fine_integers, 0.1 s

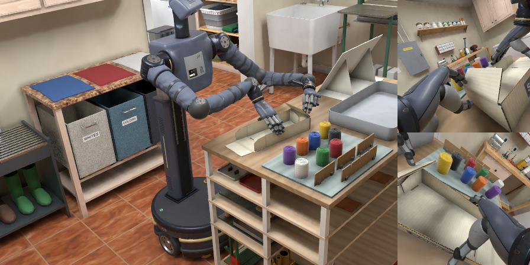R 512 85 48, 0 8 -100, 98 -20 -2, 96, tips 15 -33 110, 21 127 109, 4 126 112, -12 125 110, -29 119 91. L 580 277 75, 25 -60 -76, -63 50 -60, 41, tips 15 -19 124, 24 -75 125, 6 -75 125, -10 -40 66, -21 -39 60. Base. Camera 1624 -1374 973, -66 60 -45, 70 71 -9
51224,8484,4801,-23836,-19385,-776,9600,1536,-3314,10971,2057,12693,10944,409,12597,11152,-1244,12468,11034,-2890,11860,9087,58030,27716,7451,11378,-27125,10863,4102,1513,-1875,12437,2377,-7487,12531,615,-7468,12500,-984,-4027,6606,-2135,-3885,5965,0,0,0

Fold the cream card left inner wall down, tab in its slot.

51233,8455,4561,-23857,-19413,-801,9599,1524,-2954,11183,2000,12576,10966,412,12566,11165,-1161,12087,11216,-2916,11794,9154,58156,26888,7610,8975,-28049,10555,4095,1503,-1876,12437,2301,-7484,12531,595,-7426,12515,-988,-4037,6582,-2112,-3884,5967,0,1,5
